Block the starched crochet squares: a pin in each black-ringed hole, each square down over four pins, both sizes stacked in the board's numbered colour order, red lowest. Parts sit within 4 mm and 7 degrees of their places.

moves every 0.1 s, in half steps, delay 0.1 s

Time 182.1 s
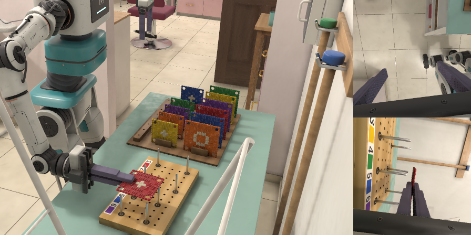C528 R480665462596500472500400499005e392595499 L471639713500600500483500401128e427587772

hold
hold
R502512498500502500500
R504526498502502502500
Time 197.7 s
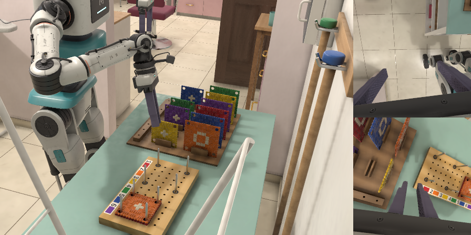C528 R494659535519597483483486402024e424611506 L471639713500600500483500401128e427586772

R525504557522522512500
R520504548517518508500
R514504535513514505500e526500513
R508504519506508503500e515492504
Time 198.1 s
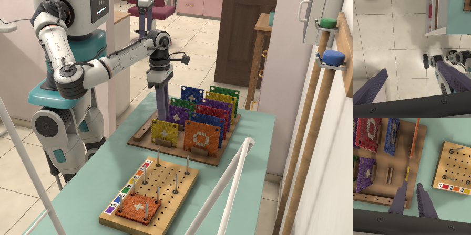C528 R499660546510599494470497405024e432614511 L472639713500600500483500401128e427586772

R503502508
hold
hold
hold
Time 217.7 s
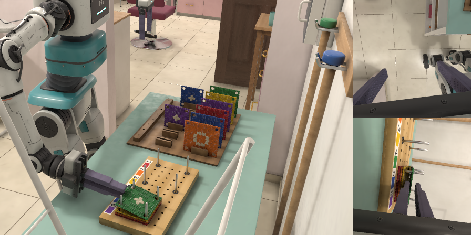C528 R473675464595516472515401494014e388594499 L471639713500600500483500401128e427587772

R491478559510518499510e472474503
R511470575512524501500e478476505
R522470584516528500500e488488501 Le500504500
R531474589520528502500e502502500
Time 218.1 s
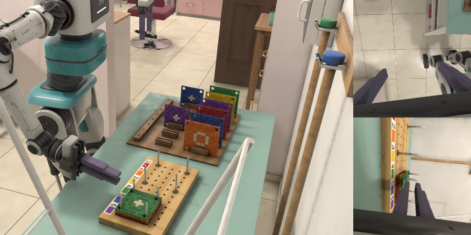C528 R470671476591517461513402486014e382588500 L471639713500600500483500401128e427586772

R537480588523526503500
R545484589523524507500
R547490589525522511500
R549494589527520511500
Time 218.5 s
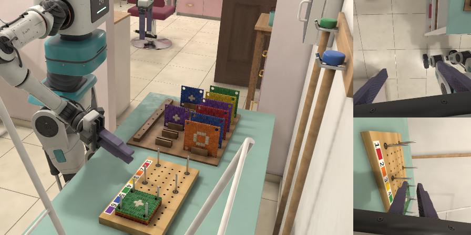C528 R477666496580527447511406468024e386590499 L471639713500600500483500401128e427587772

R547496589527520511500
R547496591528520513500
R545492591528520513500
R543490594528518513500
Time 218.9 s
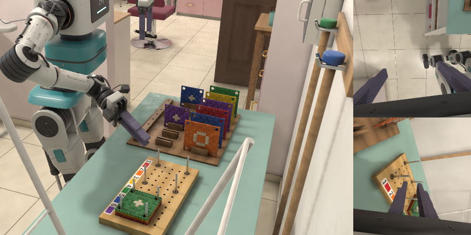C528 R489664518567548443512417445024e410600500 L471639713500600500483500401128e427587772

R539488594528520513500
R535486595527522511500
R536484596527522511500
R534484599527520511500
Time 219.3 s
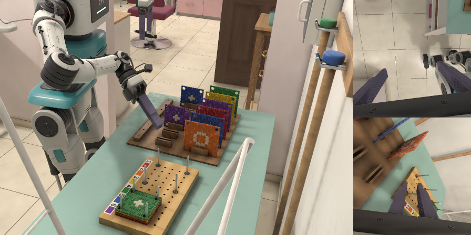C528 R497661536555562445510429430024e428605506 L471639713500600500483500401128e427587772

R532484601527520511500e594512563
R532488601527520511500e590490566
R534490601527520511500e584466565
R534492601527520509500e574454564
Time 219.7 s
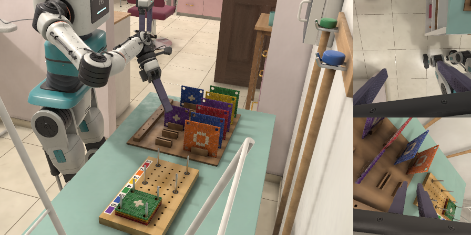C528 R505658560540579453502448415024e454604523 L472639713500600500483500401128e427587772

R534496603529520509500e564450565
R534500603529520511500e556450568
R536502602529520511500e546474569
R537506604529520511500e536504568
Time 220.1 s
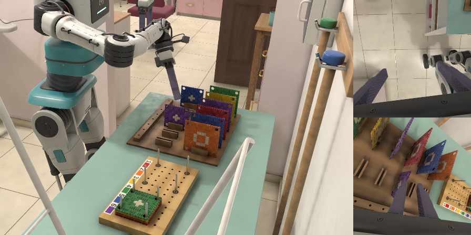C528 R513657582527590465490466406024e467596539 L471639713500600500483500401128e427587772

R537508604529520511500e530514569
R537508604527518509500e527514571
R536508602527518509500e523512572
R534510597527518507500
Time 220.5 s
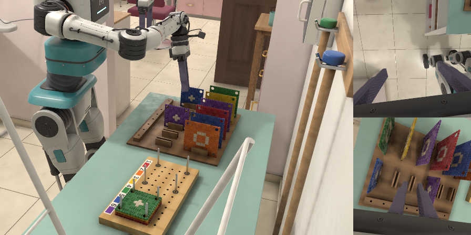C528 R520658602516596479479483404024e472598551 L471639713500600500483500401128e427587772

R530508585523518505500
R524506564517512504500
R517506544512508503500
R509504521508504501500
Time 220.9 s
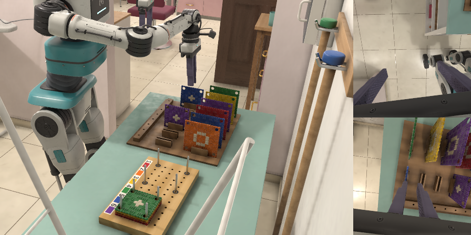C528 R526660622508600495467498406024e475600567 L472639713500600500483500401128e427587772

hold
hold
hold
R500514500
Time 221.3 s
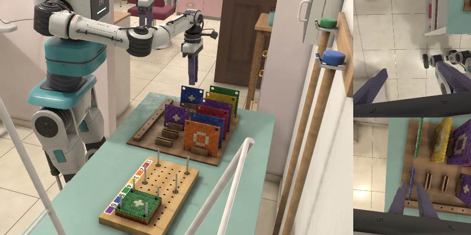C528 R527660624508600497466500406024e475600567 L471639713500600500483500401128e427587772

R500528500
R500540500
R500544500
R500538500
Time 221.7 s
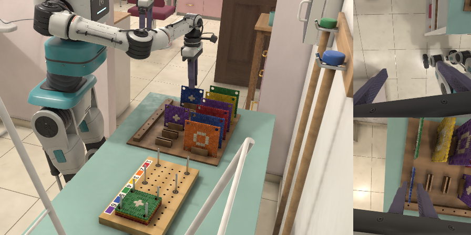C528 R527665624508600497466500406024e475603567 L471639713500600500483500401128e427587772

R500528500
hold
R500504500
R500500500500500500476
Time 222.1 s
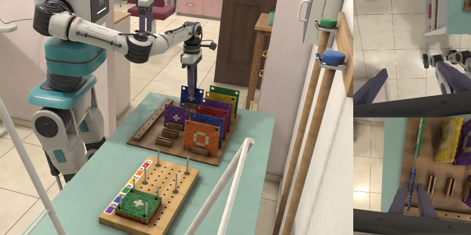C528 R527671624508600497466500406024e474606567 L472639713500600500483500401128e427587772

hold
hold
hold
hold
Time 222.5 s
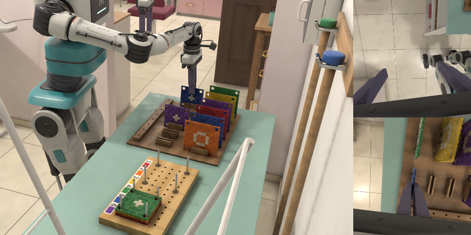C528 R527671624508600497466500406005e474606567 L471639713500600500483500401128e427587772

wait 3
R500478500
R500454500e505470495
R498436496498500498500
R494428487496498498500
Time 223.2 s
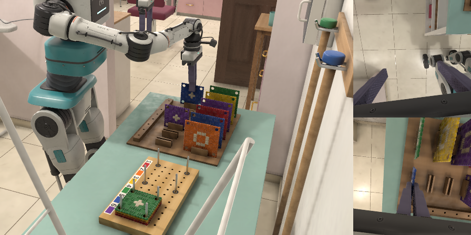C528 R527667624508600497466500406005e475603567 L472639713500600500483500401128e427587772

R485428461487492495500
R474430435481486490500
R468436417475484489500e490448437
R467442409473482489500e486422433 Le500500500
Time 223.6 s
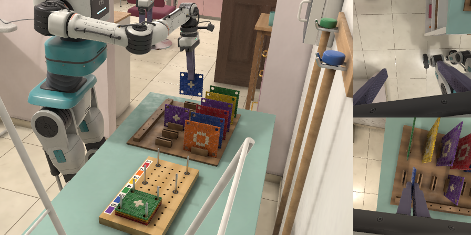C528 R524651616514598490472494404005e475596560 L472639713500600500483500401128e427587772

R468450403471482489500e478420432
R469458395471480489500e467422429
R473470390471480489500e462438430
R475478388471480489500
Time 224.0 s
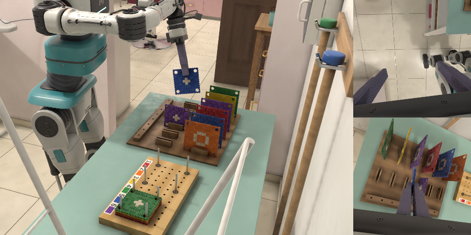C528 R516639592528591470486473405005e468576541 L471639713500600500483500401128e427588772

R479488388471480489500
R481496387471480491500
R483502387473482491500
R485506389473482489500e437500431
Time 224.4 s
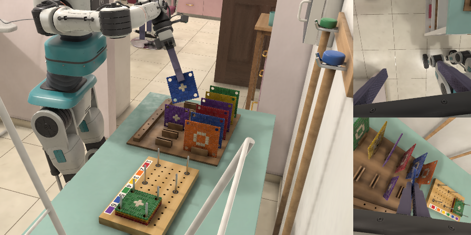C528 R512637568540581457497454411005e456575525 L472639713500600500483500401128e427588772

R485510389473480489500e430500434
R483510391471480489500
R481512393473480489500
R479516394473480489500
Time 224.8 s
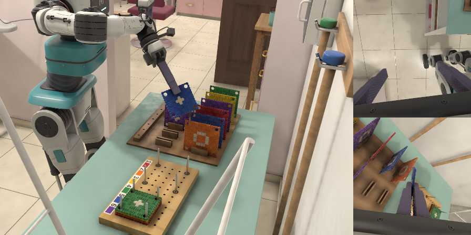C528 R509639547552569450504439421005e444576514 L472639713500600500483500401128e427587772

R477516394471480489500
R478516396471480489500
R476518400473480489500
R472520401472480487500
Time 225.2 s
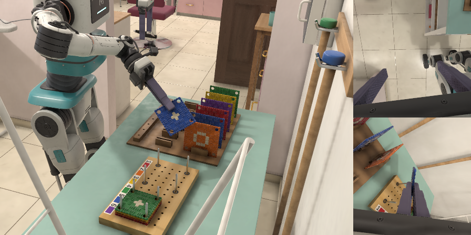C528 R504642524565553446510423437005e420583501 L471639713500600500483500401128e427588772

R468520401472480485500
R466522401472480487500
R464522404472480487500e387510511
R463524406472480487500e415494514
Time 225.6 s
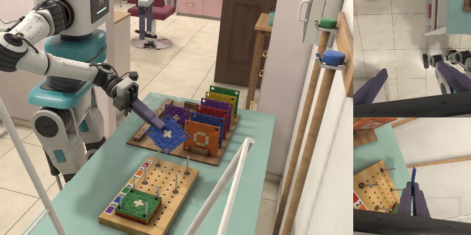C528 R497647502577536447511411455005e390591499 L471639713500600500483500401128e427588772

R463526408472478487500e445486511
R463526408472478487500e476488505
R461530410472478487500e502494498
R464532416475478489500e527502491
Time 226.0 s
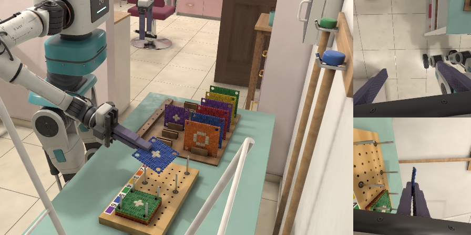C528 R489653482587518454507403476005e377589501 L471639713500600500483500401128e427587772

R467538425477480491500
R472540437479482490500
R481536456483486492500e562538495
R489530473489490495500e542534499
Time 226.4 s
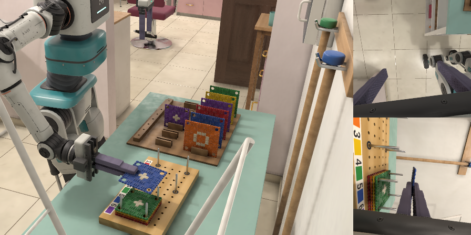C528 R481661465594504467502400495005e387591499 L471639713500600500483500401128e427587772

R494516487e518520500
R497504494498500500500
hold
R500498500
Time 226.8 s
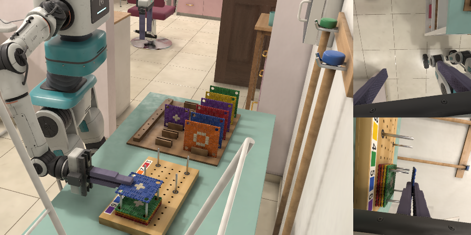C528 R480666461596500472500400500005e392596499 L471639713500600500483500401128e427588772

R500502500
R502512500
R502524500
R502528500503500506500
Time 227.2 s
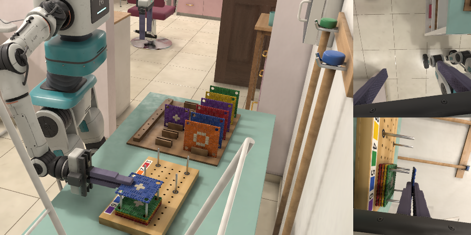C528 R480667461596500472500400500005e393597499 L471639713500600500483500401128e427588772

R502526500503500510500
R500520500506500513500
R500516500506500515500
R500510500506500513500
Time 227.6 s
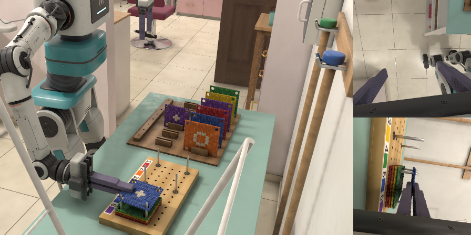C528 R480672461596508472508400497005e393597499 L472639713500600500483500401128e427588772

R500510502503500510510
R500506500503500506509
R500502500
hold
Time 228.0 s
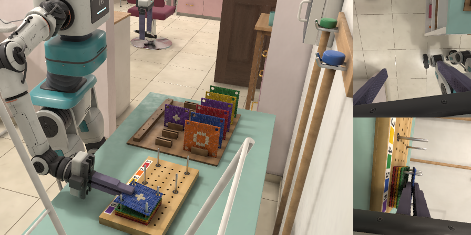C528 R480674461595515472514401494015e391595499 L472639713500600500483500401128e427588772

hold
hold
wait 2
R479498509
R458496517
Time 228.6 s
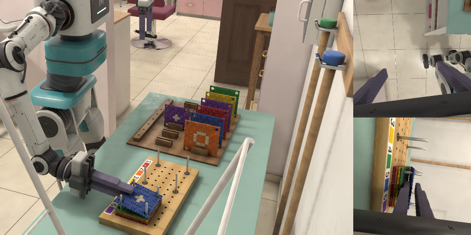C528 R480674462595515472514401494014e391595499 L472639713500600500483500401128e427588772

R448492522500500502500
R455488526502502504500
R473478531509504511500
R494466537518506518510
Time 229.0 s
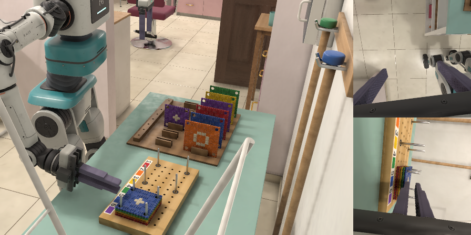C528 R470672467594518471517402492014e385591500 L471639713500600500483500401128e427588772

R509454545523510521500
R514452551523512523500
R518458554522512519500
R522466552522512518500e482462514
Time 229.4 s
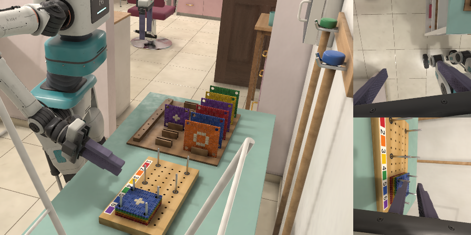C528 R471662476587538468531408475024e369579505 L471639713500600500483500401128e427588772

R524472552522512516500e511462505
R528480553520516512500 Le498494500
R533484555519520510500
R541492560519524510500
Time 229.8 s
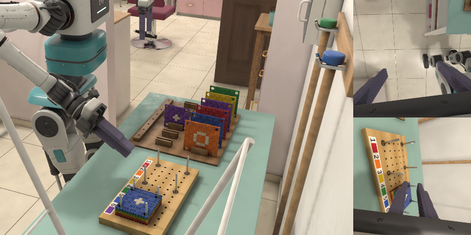C528 R477656488579551465536417457024e369570506 L472639713500600500483500401128e427587772

R546500565521528510500
R542504569523530509500
R539506572523530509500
R533504573523528509500
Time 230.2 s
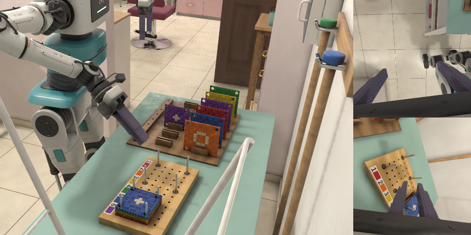C528 R487656505565564459529429436024e384581500 L471639713500600500483500401128e427587772

R529502571523528511500
R525502572523528511500
R521502572525526511500
R519500572526526513500
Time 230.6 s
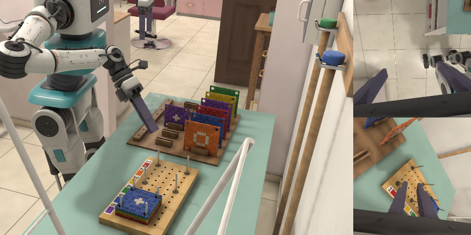C528 R493657519553575460521443421024e397595499 L472639713500600500483500401128e427587772

R519500572526528513500
R521500576523528511500
R523500578523526511500
R526500582523526511500
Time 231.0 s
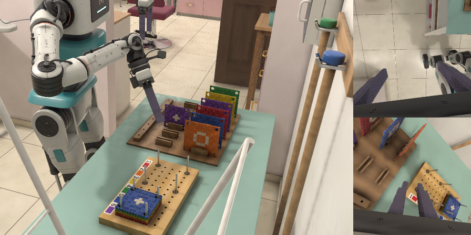C528 R498657537536587467506463407024e422612506 L472639713500600500483500401128e427587772

R526502584524528513500e594518543
R526506586524528513500e587492538
R528506583523526511500e577474535 Le498496500
R528506585525526511500e567468534
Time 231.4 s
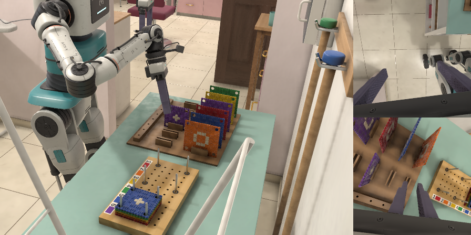C528 R504657556522595478489480403024e441612515 L472639713500600500483500401128e427587772

R526508584525526511500e558466533
R526510580523524509500e548470531
R523510574521522508500
R519506560519518506500
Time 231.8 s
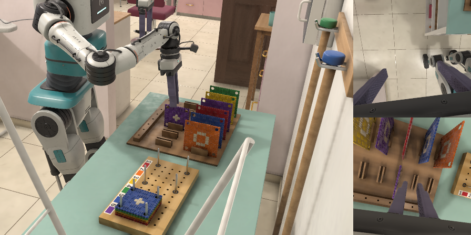C528 R509659573511599491472494404024e453607523 L472639713500600500483500401128e427587772

R513504543515512504500
R507502521506506503500
hold
hold
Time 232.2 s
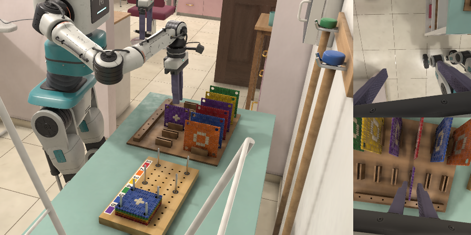C528 R511660579508600497466499406024e456608527 L471639713500600500483500401128e427587772

hold
hold
R502514500
R502530500
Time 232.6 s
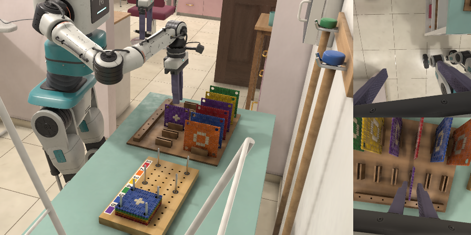C528 R511661579508600497466499406024e456609527 L471639713500600500483500401128e427587772

R500542500
R500544500
R500538500
R500526500
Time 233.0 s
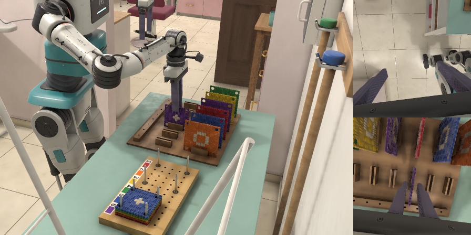C528 R511669579508600497466499406024e455612527 L471639713500600500483500401128e427587772

R500514500
hold
hold
R500500500500500500476
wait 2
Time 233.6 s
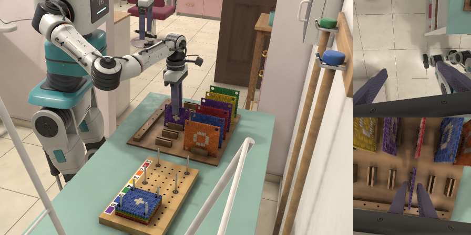C528 R511671579508600497467499406024e454614527 L471639713500600500483500401128e427587772

hold
hold
hold
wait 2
R500476500
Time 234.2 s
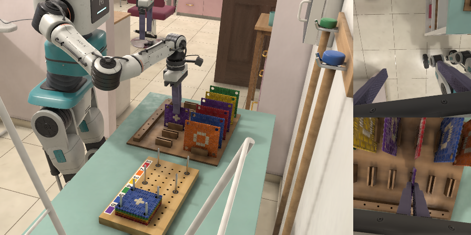C528 R511672579508600497466499406005e454614527 L471639713500600500483500401128e427587772

R500450498
R500428496500500498500
R497416488496498496500e511452493
R493406471485490492500e506422479
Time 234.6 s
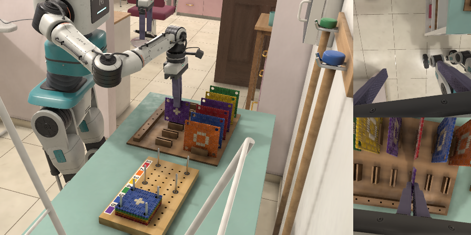C528 R511662578509600496467500406005e455610527 L472639713500600500483500401128e427587772

R490406453476484487500e497400472
R489416443472482485500e484398468
R487428437472482487500e474412471
R486444431470482487500e466438470
